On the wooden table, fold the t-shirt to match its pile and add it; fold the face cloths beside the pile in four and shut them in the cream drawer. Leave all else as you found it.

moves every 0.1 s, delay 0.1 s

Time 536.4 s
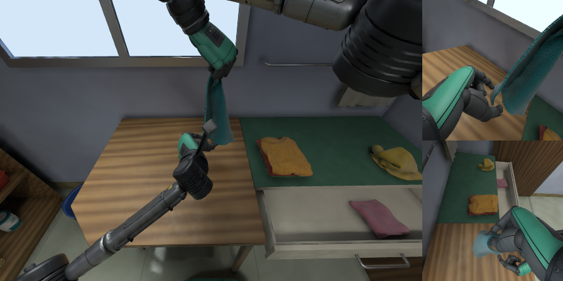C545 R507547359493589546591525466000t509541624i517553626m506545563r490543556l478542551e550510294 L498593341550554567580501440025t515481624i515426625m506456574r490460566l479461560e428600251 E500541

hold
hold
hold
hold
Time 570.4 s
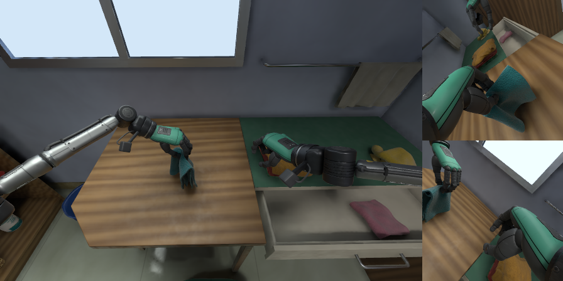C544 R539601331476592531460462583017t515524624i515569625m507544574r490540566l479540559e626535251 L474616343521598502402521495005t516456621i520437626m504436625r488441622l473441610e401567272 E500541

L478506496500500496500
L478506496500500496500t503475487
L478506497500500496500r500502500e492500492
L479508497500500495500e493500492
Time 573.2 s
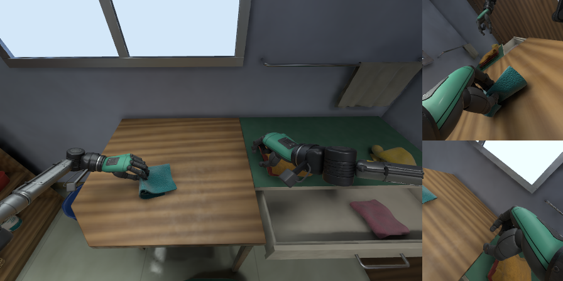C544 R539601331476592531460462583017t515524624i515569625m507544574r490540566l479540559e626535251 L435639336553585504415553495006t517456621i521436626m504435626r487440622l472440610e400577263 E500541

Lt499519502i500493500m500495500r500494499l500492500
Lt500508500i500497500m500498500
Lt500501500r500499500
Lt500501500i500498500m500498500r500497500l500496500
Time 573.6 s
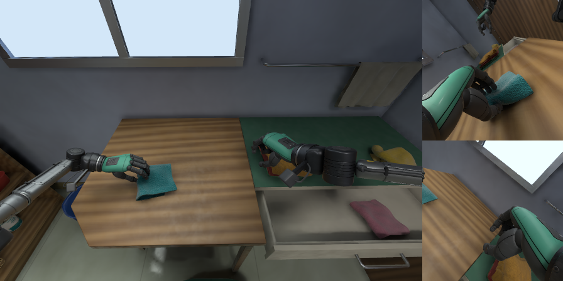C544 R539601331476592531460462583017t515524624i515569625m507544574r490540566l479540559e626535251 L435639336553585504415553495033t515478624i521430625m504430625r488430621l472429610e401577263 E500541

Lt500506500i500492500m500492500r500492500l500492500
hold
Li500495500m500495500
hold
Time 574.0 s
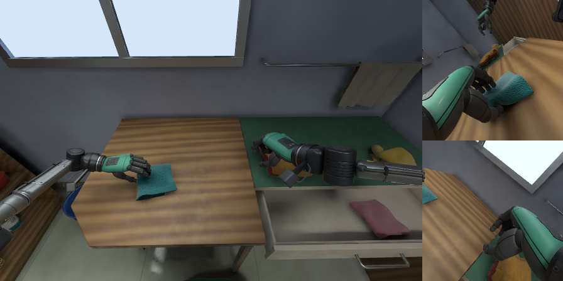C544 R539601331476592531460462583017t515524624i515569625m507544574r490540566l479540559e626535251 L435639336553585504416553495045t515483624i521423625m504423625r488423621l472421610e401577263 E500541

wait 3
L496497500500499500500
L491495499500498499500
L486494498500498499500
L484493498500498499500
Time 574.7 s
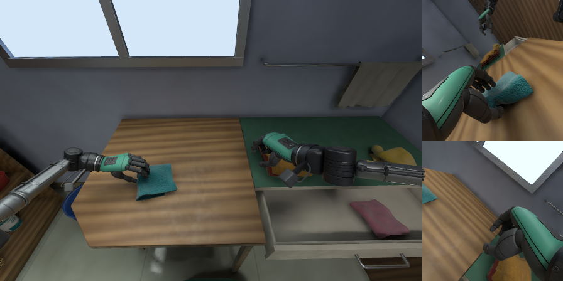C544 R539601331476592531460462583017t515524624i515569625m507544574r490540566l479540559e626535251 L434638336553585505416553494046t515484624i521423625m504423625r488422621l472420610e400576262 E500541

L483491499500498499500
L483492499500498499500e493493498
L486494499500498499500
L490495499500498499500
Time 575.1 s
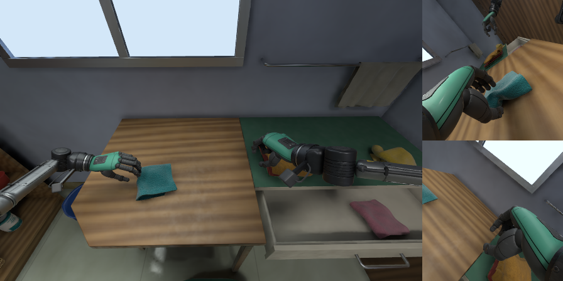C544 R539601331476592531460462583017t515524624i515569625m507544574r490540566l479540559e626535251 L426635336555584506417555491046t515484624i521423625m504423625r488422621l472420610e397574261 E500541

hold
L499499499
L500500500
hold
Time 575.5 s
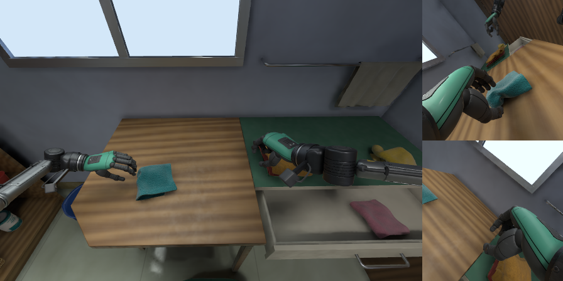C544 R539600331476592531460462583017t515524624i515569625m507544574r490540566l479540559e626535251 L424633335555583507418556489046t515484624i521423625m504423625r488422621l472420610e396574260 E500541

hold
L502503499500500498500m500499500l500499500
L504506498501499497500t500501500i500499500r500499500l500498499
L507509498501497495500
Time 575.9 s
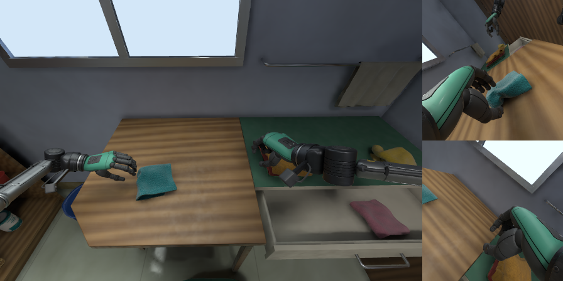C544 R539601331476592531460462583017t515524624i515569625m507544574r490540566l479540559e626535251 L424634335556582507418557489046t515484624i521423625m504423625r488422621l472420610e396574261 E500541

L509509498501497494500t500502500i500498500m500499500r500498500
L510508498501498495500m500499500
L510506499501498496500
L511504500
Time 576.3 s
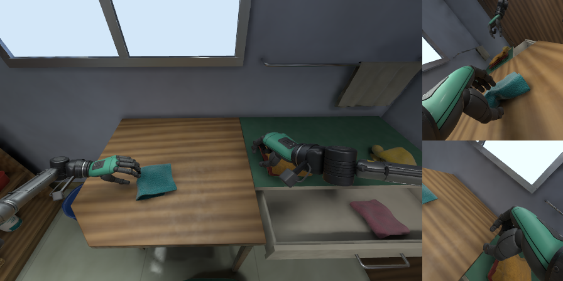C544 R539601331476592531460462583017t515524624i515569625m507544574r490540566l479540559e626535251 L428637334562578511423563487049t515485624i521421625m504421625r488421621l472419609e399577260 E500541

L512503501
L513502502
L513501502
L513501502
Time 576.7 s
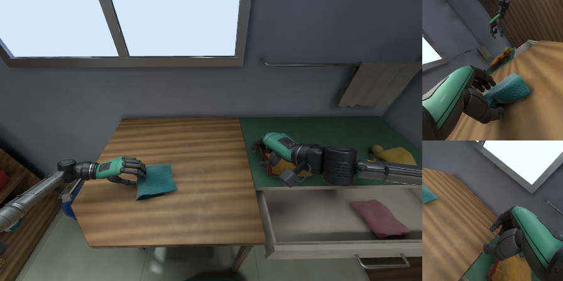C544 R539601331476592531460462583017t515524624i515569625m507544574r490540566l479540559e626535251 L433639335563577512424564487050t515486624i521421625m504421625r488420621l472419609e400579259 E500541

L513501503
L512501503
L509500502
hold
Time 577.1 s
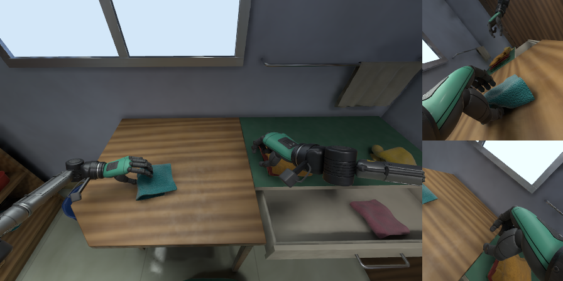C544 R539601331476592531460462583017t515524624i515569625m507544574r490540566l479540559e626535251 L439640336563577512424564487050t515486624i521421625m504421625r488420621l472419609e401580259 E500541

hold
hold
hold
Lt500497500i500501500m500501500r500505500l500505500
L499501500t501489499i500505499m500503499r500506500l500506500
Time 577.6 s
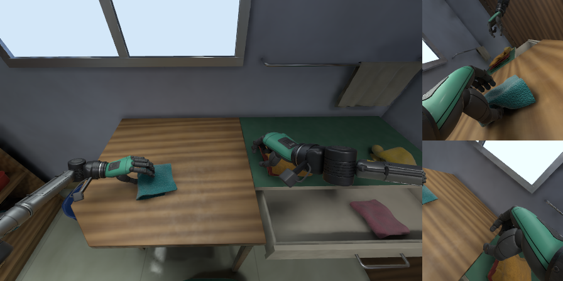C544 R539601331476592531460462583017t515524624i515569625m507544574r490540566l479540559e626535251 L440639336563577512424564487050t515486624i521421625m504421625r488420621l472419609e401580259 E500541

Lt500495500i500505500m500505500r500504500l500504500
L499501500t500497500i500502500m500501500r500503500l501503500
Lt500488498i500507500m500504500r500504500l501503500
L499501500t500497500i500504500m500504500l500505500
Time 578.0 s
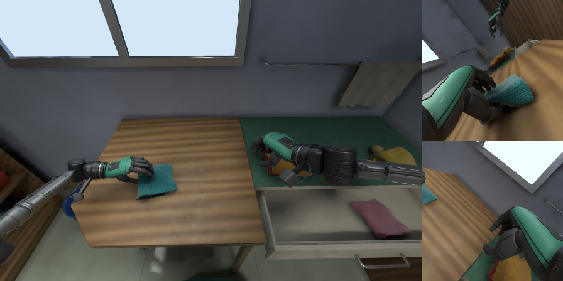C544 R539601331476592531460462583017t515524624i515569625m507544574r490540566l479540559e626535251 L439640336563577512424564487040t515479624i521425625m504424625r488426621l472425609e401581259 E500541

Lt500498500i500504500r500504500
L499501500499500499500t500501501i500503500m500504500r500504500l500505500
Li500504500m500505500r500504500
L499501500500500500500t500498500i500504500r500504500l500505500
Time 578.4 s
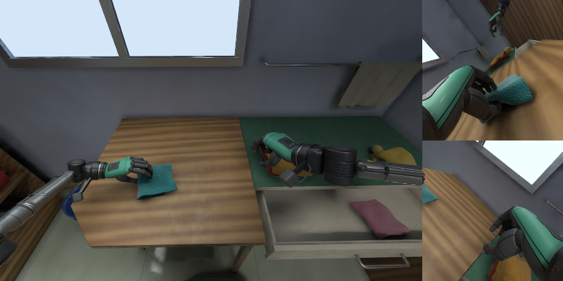C544 R539601331476592531460462583017t515524624i515569625m507544574r490540566l479540559e626535251 L439640336564576511425565486030t515475624i521431625m504429625r488431621l472430609e402581260 E500541

Lt500497500i500504500m500505500r500504500
L499501499i500504500m500505500r500504500l500504500
L499501499t500497500i500504500m500505500r500504500l500504500
L499501500t500494500i500504500m500505500r500504500l500504500
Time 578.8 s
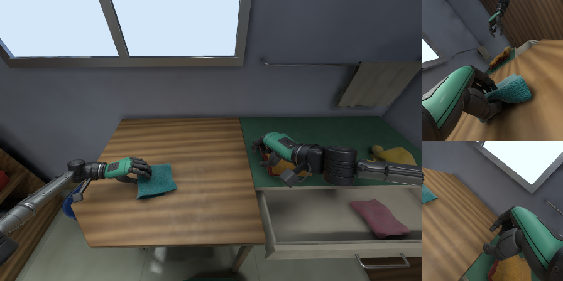C544 R539601331476592531460462583017t515524624i515569625m507544574r490540566l479540559e626535251 L438641336564576511425565487022t515472624i521436625m504435625r488436621l472435609e402581260 E500541

L499501500t500491500i500504500m500505500r500504500l500504500
L499501500t499496500i500505500m500506500r500504500l500504500
L499501500t499496500i500506500m500506499r500505500l500504500
L499501500t500495500i500507500m500507499r500505500l501504500
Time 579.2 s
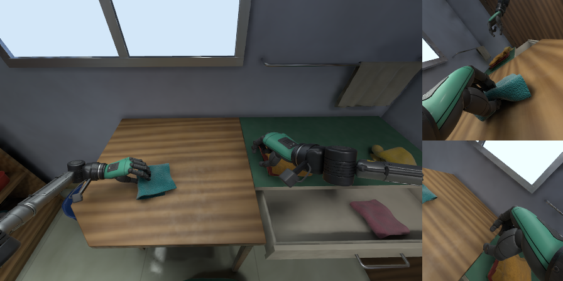C544 R539601331476592531460462583017t515524624i515569625m507544574r490540566l479540559e626535251 L438641336564576511425565487015t515468625i521438626m504439626r488440622l472440609e403581261 E500541

Lt500496500i500508499m500507499r500505500l501504500
Lt500498499i500509499m500507499r500505500l500504500
Lm500508499r500506500l500504500
Li500504498m500509498r500506499l500504500
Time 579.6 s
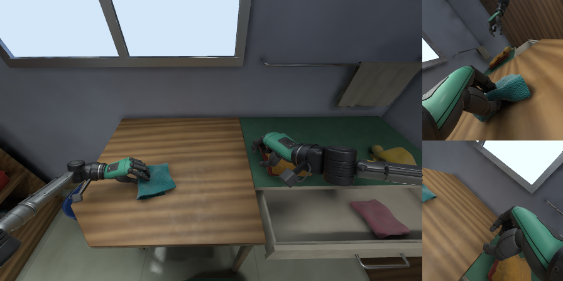C544 R539601331476592531460462583017t515524624i515569625m507544574r490540566l479540559e626535251 L438641336564576511425565487014t516471626i522443627m504443627r487445622l472445609e403581261 E500541

Lm500509498r500507499l500504500
Lt500487497i499508497m500505497l500504500
Lt502473492i498516495m501508495
Lt504462484i498523491m502511493
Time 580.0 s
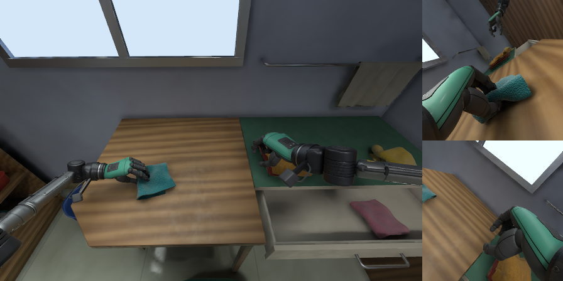C544 R539601331476592531460462583017t515524624i515569625m507544574r490540566l479540559e626535251 L438641336564576511425565487012t515472625i521444626m503446627r487450622l472450609e403581261 E500541

Lt504460481i498524489m502513493
Lt505460481r502507497
hold
L500497500i498524489m499514493
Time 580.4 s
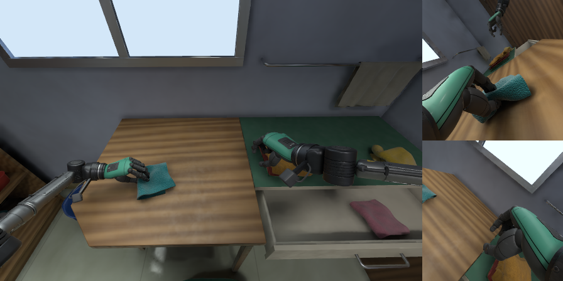C544 R539601331476592531460462583017t515524624i515569625m507544574r490540566l479540559e626535251 L438641336564576511425565487008t515469625i521446626m506446626r487451622l472451609e403581261 E500541

L501491499
L503483500e487493492
L505477500500501500500t504460481i497525489m499514493
L505473500
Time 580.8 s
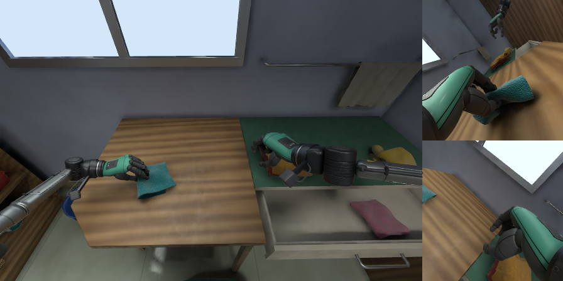C544 R539601331476592531460462583017t515524624i515569625m507544574r490540566l479540559e626535251 L439636336563577511425564487008t516469625i522446626m506447626r488453622l472451609e400580259 E500541

L506472500499501500500
L507472499499501501500t504459481m499514493
L507473498500502502500
L507473496m499514493
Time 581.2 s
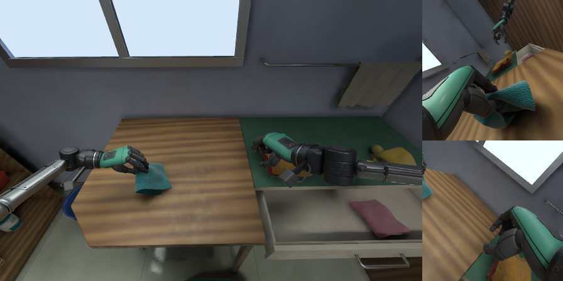C544 R539601331476592530460462583017t515524624i515569625m507544574r490540566l479540559e626535251 L441625336562578509423563488008t516470625i522447626m506447627r488454621l472451609e394576255 E500541

L507473496500502501500t504458481e488487494
L507473494500502502500t504458480i497524488
L507473493500502502500t505457480i497525488m502514493
L508474492499502501500
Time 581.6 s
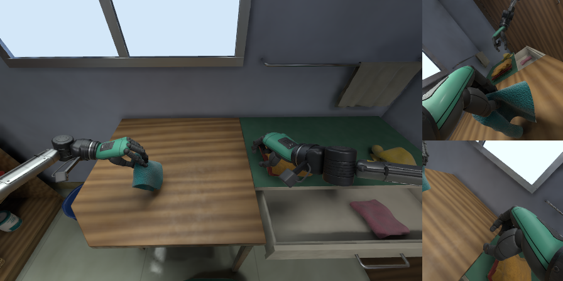C544 R539601331476592531460462583017t515524624i515569625m507544574r490540566l479540559e626535251 L444613334560579508421561490008t515470625i521447626m502448627r488454621l472451609e389570252 E500541

L508474492499502501500
L507476492500502501500
L506482493500501501500
L504489496
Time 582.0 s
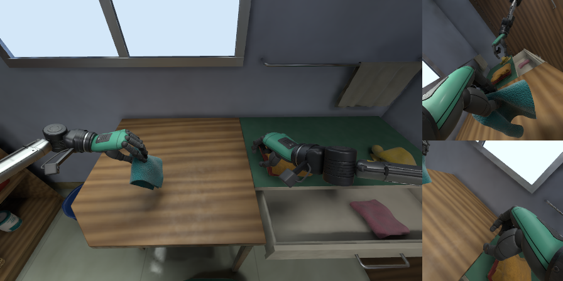C544 R539601331476592531460462583017t515524624i515569625m507544574r490540566l479540559e626535251 L447603330559581506420559492008t516470625i521447626m505448627r488454621l472451609e385565249 E500541

hold
L500499500
hold
hold
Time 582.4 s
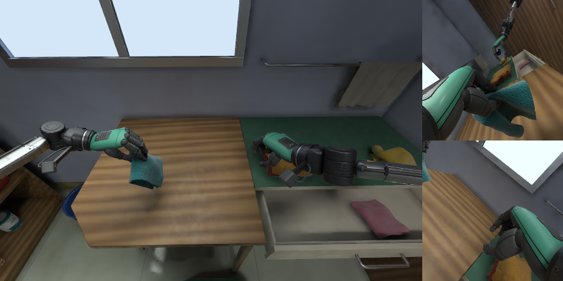C544 R539601331476592531460462583017t515524624i515569625m507544574r490540566l479540559e626535251 L448601330559581505420559492008t516470625i521447626m505448627r488454621l472451609e384564248 E500541

hold
hold
hold
hold
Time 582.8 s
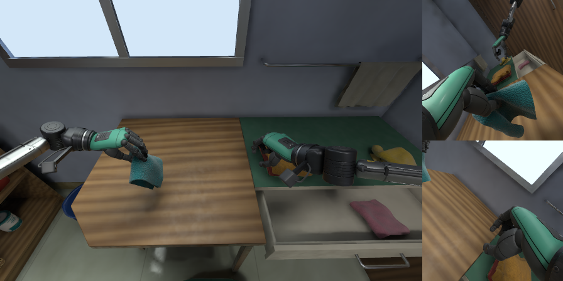C544 R539601331476592531460462583017t515524624i515569625m507544574r490540566l479540559e626535251 L448601330559581505420559492008t516470625i521447626m505448627r488454621l472451609e384564248 E500541

hold
hold
hold
hold
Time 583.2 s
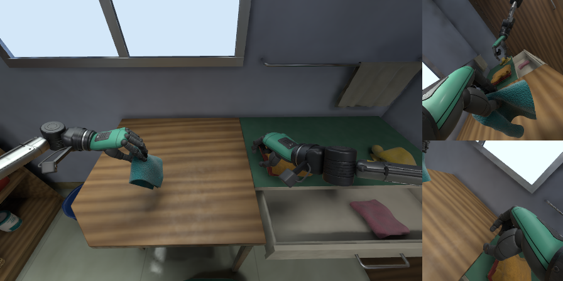C544 R539601331476592531460462583017t515524624i515569625m507544574r490540566l479540559e626535251 L448601330559581505420559492008t516470625i521447626m505448627r488454621l472451609e384564248 E500541

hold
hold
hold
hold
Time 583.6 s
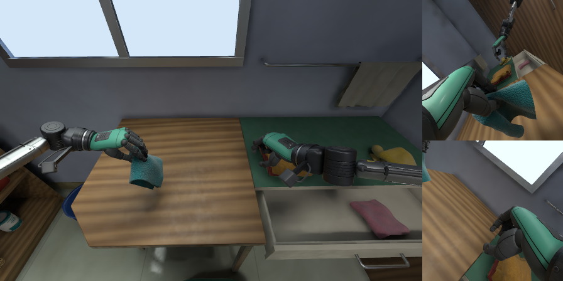C544 R539601331476592531460462583017t515524624i515569625m507544574r490540566l479540559e626535251 L448601330559581505420559492008t516470625i521447626m505448627r488454621l472451609e384564248 E500541

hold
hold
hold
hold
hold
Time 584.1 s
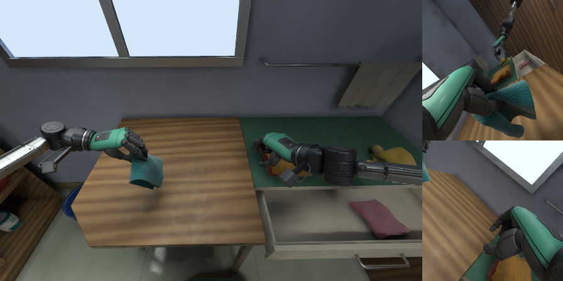C544 R539601331476592531460462583017t515524624i515569625m507544574r490540566l479540559e626535251 L448601330559581505420559492008t516470625i521447626m505448627r488454621l472451609e384564248 E500541

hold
Re501506497
Re502509495
R500500500e502512494
Re502512494
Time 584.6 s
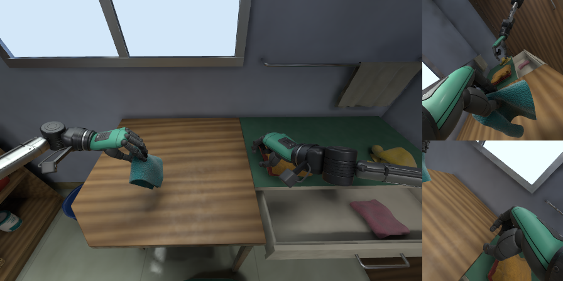C544 R539601331476592531460462583017t515524624i515569625m507544574r490540566l479540559e626537250 L448601330559581505420559492008t516470625i521447626m505448627r488454621l472451609e384564248 E500541

Re501511495
Re501512494
Re501512494 L500499500
Re500511495
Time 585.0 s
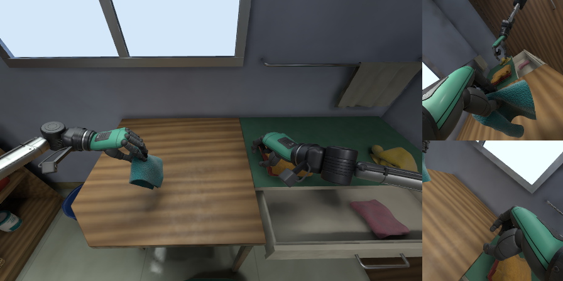C544 R539601331476592530460462583017t515524624i515569625m507544574r490540566l479540559e626542248 L448601330559581505420559492008t516470625i521447626m505448627r488454621l472451609e384564248 E500541

Re500511495
R500499500500500501500e500511494
Re499513494
Re499513494
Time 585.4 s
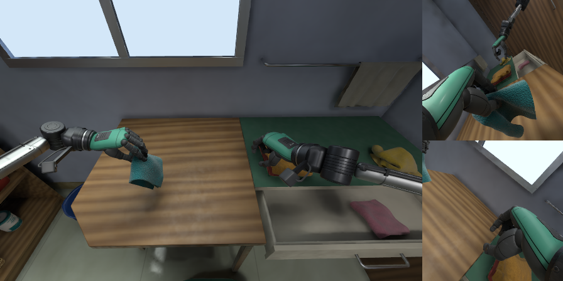C544 R539600331476592530460462583017t515524624i515569625m507544574r490540566l479540559e626547246 L448601330559581505420559492008t516470625i521447626m505448627r488454621l472451609e384564248 E500541

Re498513495
Re498514494
Re497515494
Re496517493
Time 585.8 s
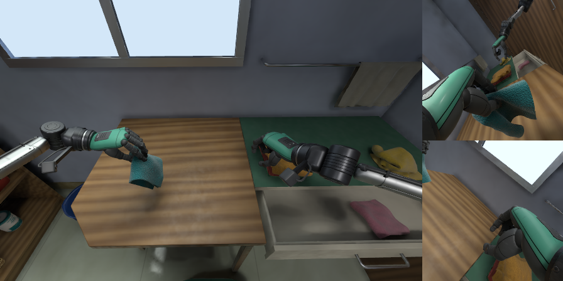C544 R539601331476592530460462583017t515524624i515569625m507544574r490540566l479540559e626553243 L448601330559581505420559492008t516470625i521447626m505448627r488454621l472451609e384564248 E500541

Re495519492
Re494521491
Re492524491
Re490527490
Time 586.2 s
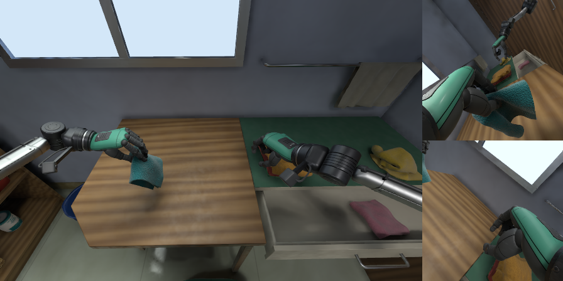C544 R539601331476592530460462583017t515524624i515569625m507544574r490540566l479540559e624561240 L448601330559581505420559492008t516470625i521447626m505448627r488454621l472451609e384564248 E500541

R499499500e487530489
Re483532488
Re479534487
Re475536486
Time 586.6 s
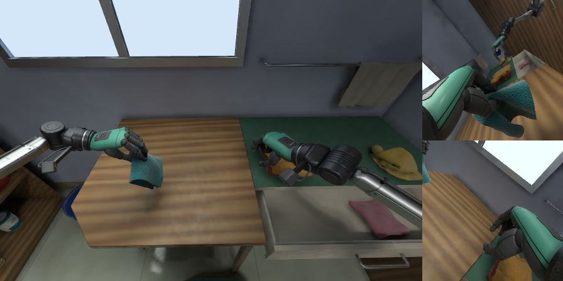C544 R539601331476592530460462583017t515524624i515569625m507544574r490540566l479540559e619573235 L448601330559581505420559492008t516470625i521447626m505448627r488454621l472451609e384564248 E500541

Re479527490
R500500500
hold
hold
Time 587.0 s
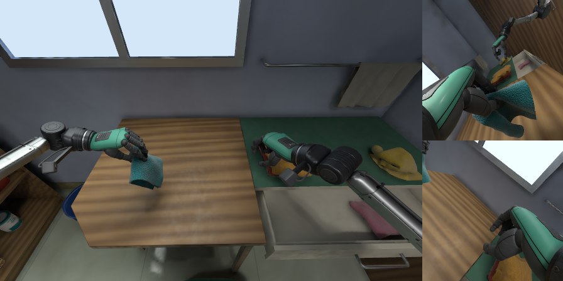C544 R539601331476592530460462583017t515524624i515569625m507544574r490540566l479540559e611584231 L448601330559581505420559492008t516470625i521447626m505448627r488454621l472451609e384564248 E500541

hold
R508498503502502500500t500499500i500502500 L506499497500501500500
R518496507503504500500t500497500i500503500 L512497493
R526495510504506500500i500504500 L518496490500502500500
R531494512506508500500 L522496488e497497498
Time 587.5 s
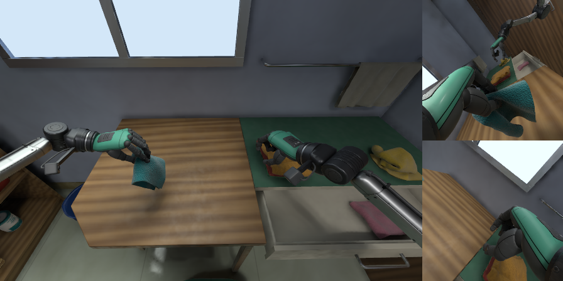C544 R544600333477591534463460584019t515523624i515571625m507544574r490540566l479540559e612583229 L452601328559581505420559493008t516470625i521447626m505448627r488454621l472451609e384564248 E500541

R533494512507509500500t500497500i499503500 L524496488500502499500e498497498
R533493513506509500500 L523496488500502499500
R533493513506509499500t500496500i500503500 L522495488501502499500
R533494513506509499500 L522496487500502499500
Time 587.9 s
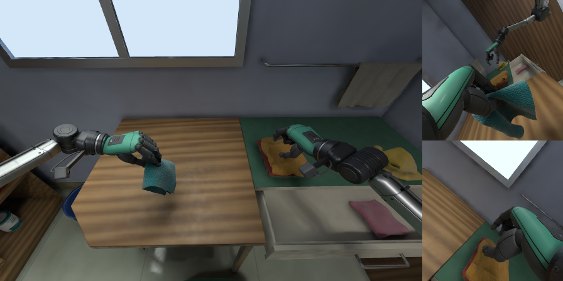C544 R558597340482588545474452584024t515520624i515574625m507544574r490540566l479540559e613582225 L462599323560580503420560495007t516470625i521447626m505448627r488454621l472451609e383564247 E500541

R533494513506509500500t500496500i500504500 L523496488500502499500
R532494513506509500500t500498500i500502500 L522497488500502499500
R526495511505507499500t501497500i500503500 L518497490
R518496508504505499500 L513497493500501500500
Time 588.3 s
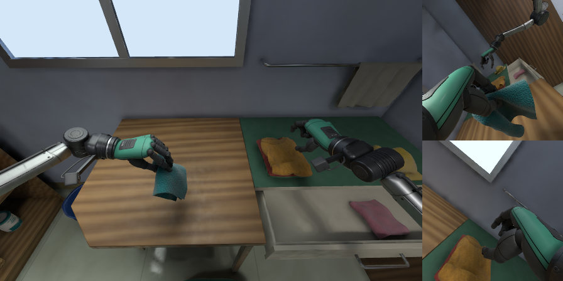C544 R572594345488583554484445582029t515516624i515577625m506544574r490540566l479540559e612583222 L471598317561579501421561498007t516470625i521447626m505448627r488454621l472451609e383565247 E500541

R509497504t500498500 L507498496
R503499501501501500500
hold
hold
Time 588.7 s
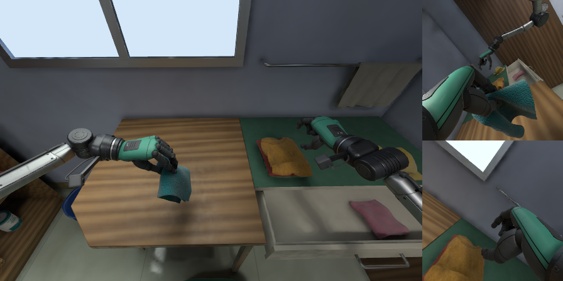C544 R576593347491582557487443581032t515515624i515579625m506544574r490540566l479540559e611584221 L474597316561579501421561498007t516470625i521447626m505448627r488454621l472451609e384565247 E500541

hold
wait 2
B500498500
B500494500
B500487500
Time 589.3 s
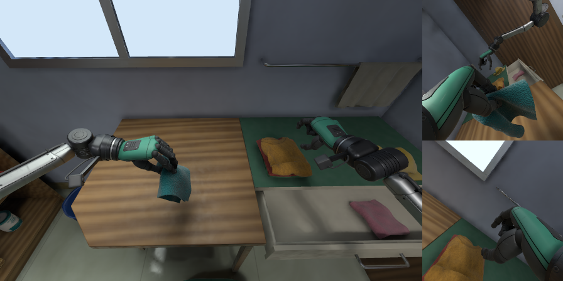C544 R576593347491582557487443581032t515514624i515579625m506544574r490540566l479540559e611584221 L474597316561579501421561498007t516470625i521447626m505448627r488454621l472451609e384565247 E500541

B499480501
B499473501
B499466501
B499460501
